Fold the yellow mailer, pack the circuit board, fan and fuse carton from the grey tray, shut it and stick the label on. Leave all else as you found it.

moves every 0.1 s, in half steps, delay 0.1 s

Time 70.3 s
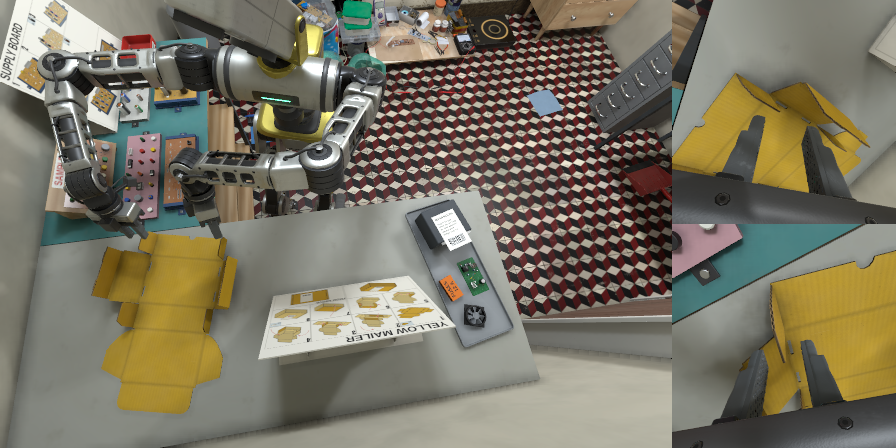C572 R364712310503596472600495493032e342649394 L426696310500592461535464414035e498635324

L499500558488556479500
R499500498 L498500554487552482500
L499500533493532488500
L499500511498512494500
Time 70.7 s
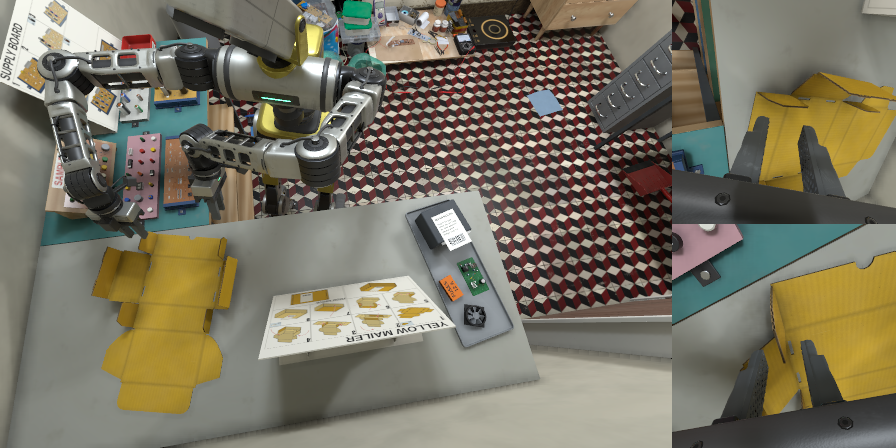C572 R364712310503596472600494493032e342649394 L426695322496588453494453412028e496632326

L500500500
hold
R501504502498500501496
R501528502493500501500
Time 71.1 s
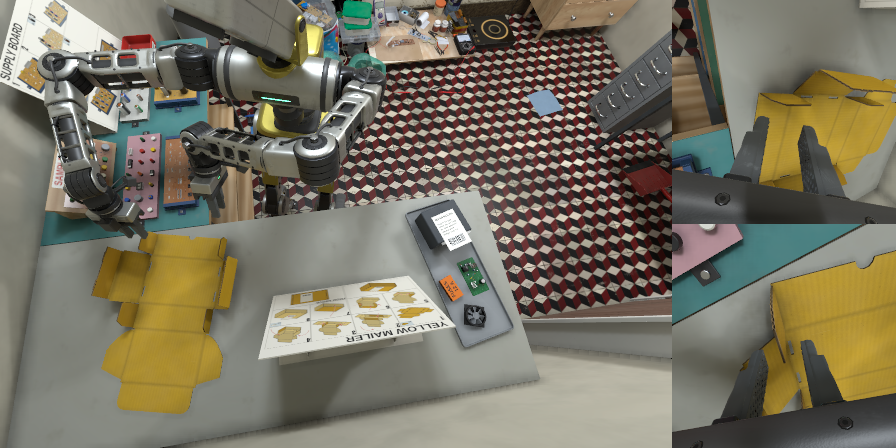C572 R364712310503596472600495493030e342649393 L426695323496588453491453412028e495631326

R501552502486502502500
R501554502483502501500
R502542499483500501500
R502526499487500500500
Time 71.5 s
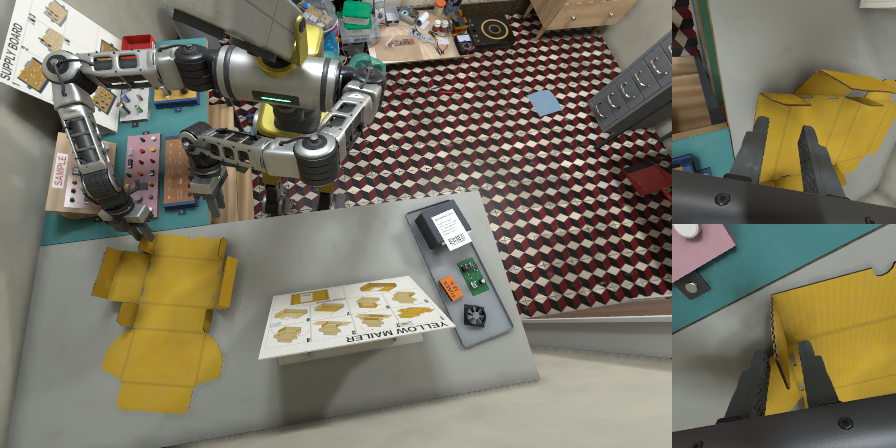C572 R365722310502593463600495493028e341652396 L426695322496588453491453412028e495632326

R500512500
hold
hold
R500500500500500500472
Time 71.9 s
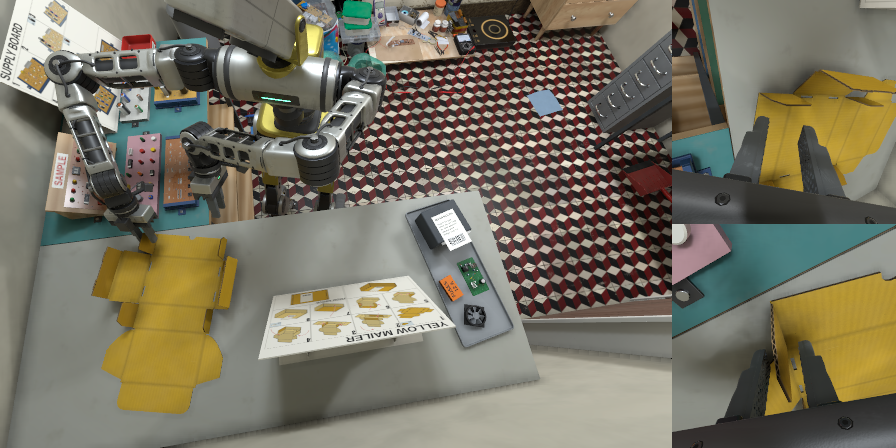C572 R365724310502591459600495493028e341653398 L426695322496588453492453412028e495632326

hold
hold
hold
R501500502 L500502500
R512500508 L500510500
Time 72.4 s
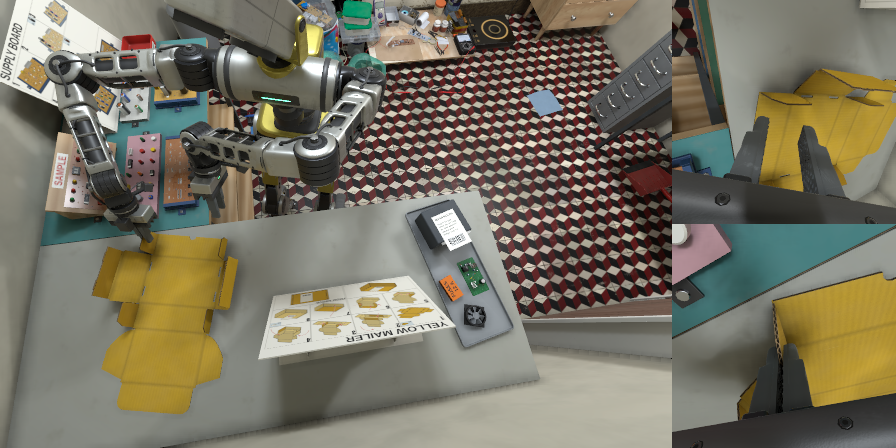C572 R365724310502591459600495493002e341653398 L426695322496588453492453412028e495632326

R524500514 L500520500
R535500520 L500524500
R545500525500500500500 L500526500
R550500529 L498526501e496504501
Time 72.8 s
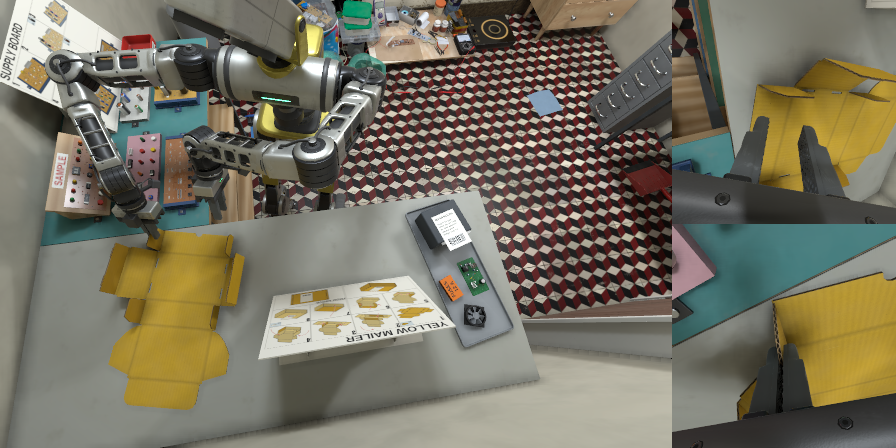C572 R370724313501591459600495492002e341653399 L426700322496588453492453412028e495633326

R552500527502500499500e500494497 L500524503e496504501
R549500527 L500524500
R547500526500500500500 L500524500
R541502523 L500524500
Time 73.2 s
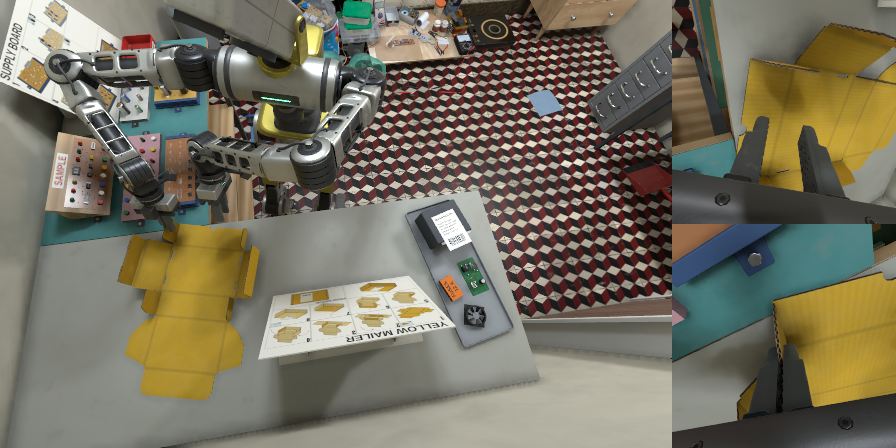C572 R381724319501591459599495491002e341653398 L426705323496588453492453412028e493635326

R530500517503500500500 L500524500498500501500
R518498506510500499500 L500520500494500502500
R507494496517500501500 L501518502491500502500
R502492490528500502500 L500516503490500501500
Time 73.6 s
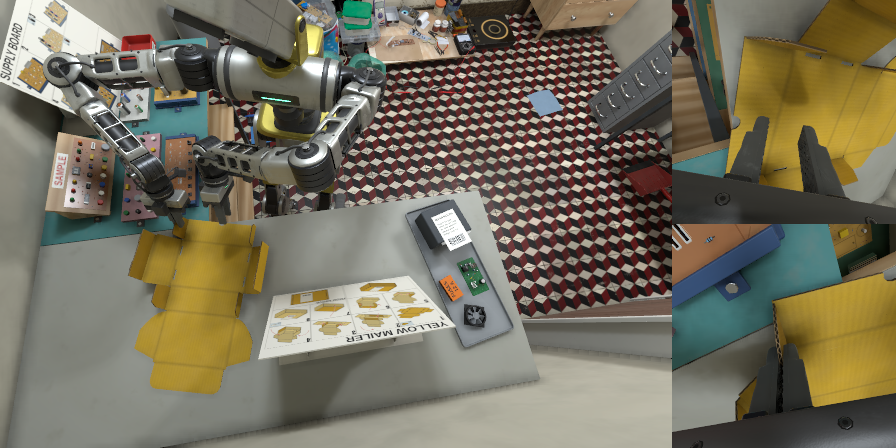C572 R387724322501593463599496490002e341652396 L426710323495587451492451413028e492638326

R500492487534498503500 L500514503487500500500
R501492489531498503500 L501514502487500500500
R501494492523498502500 L501514502488500502500
R502496493520498502500 L501514502488500502500
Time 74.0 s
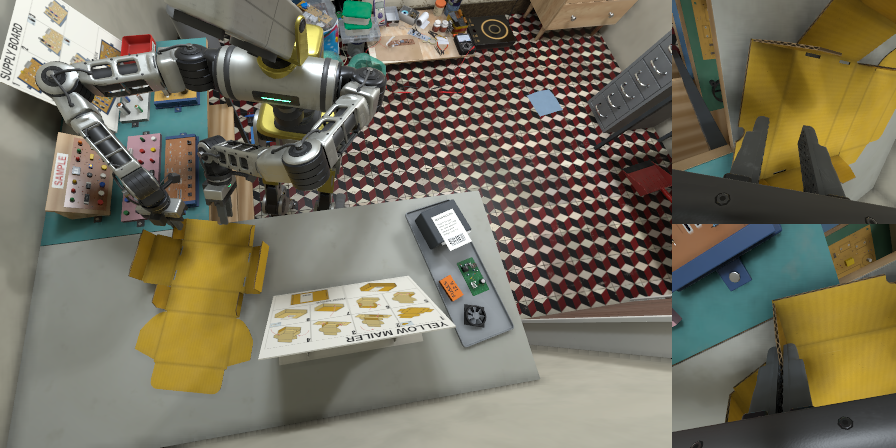C572 R387722320499599483600500491002e344648384 L426713323495582443492443418028e489638327

R502498493521500500500e518484459 L500514503487500500500e485516504
R501498492523500502500 L500516503487500500500e487520503
R499500493523498502500 L498516501488500502500e488524502
R499500493520498502500 L498514501488500502500e487526503
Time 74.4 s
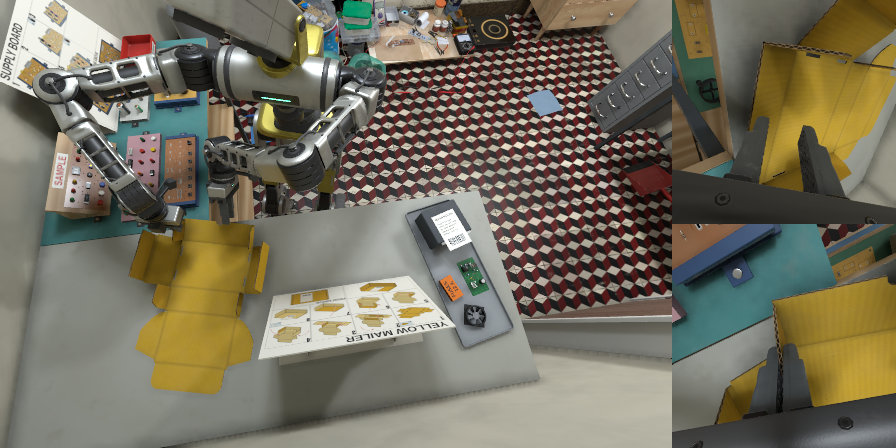C572 R387721318497600498600502492002e348645376 L426716324494577436493436424028e487641328

R501498492520498502500 L500512503488500502500e491520502
R501498492523498502500 L501508502493500501500e494512502
R501500492523498502500 L500504500497500500500e500504500
R501500492520498502500
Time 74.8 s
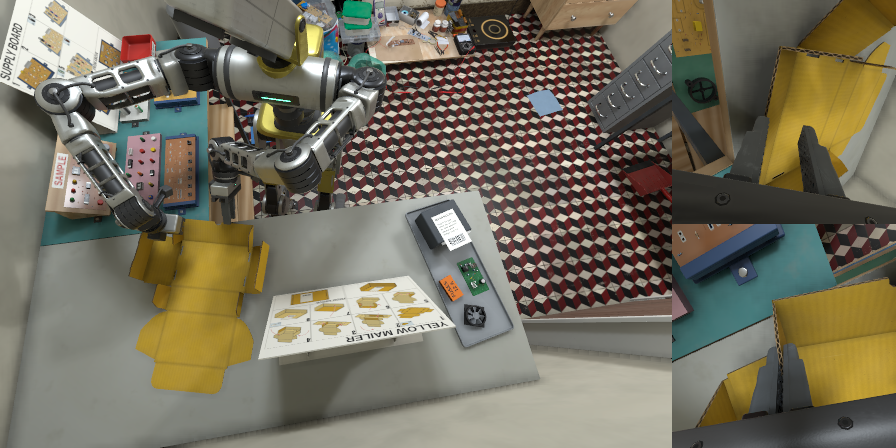C572 R387720316496599513600505494002e352644368 L426718324494572431494431428028e485646329

R501500492520498502500
R499500490525498502500
R500500487528496502500
R501500492518498500500
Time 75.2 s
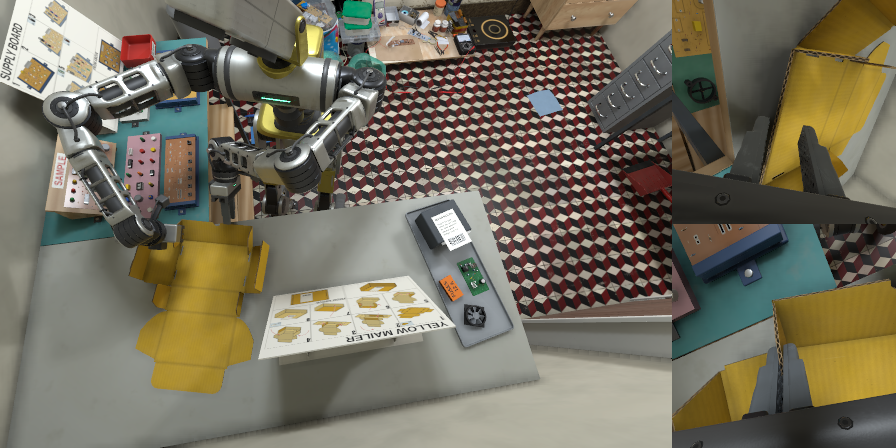C572 R387720314495595529600507497002e358645360 L426718324494572431494431428028e484646329

hold
hold
L502524480496500501500e506530492
L501546460492500499497e514562486
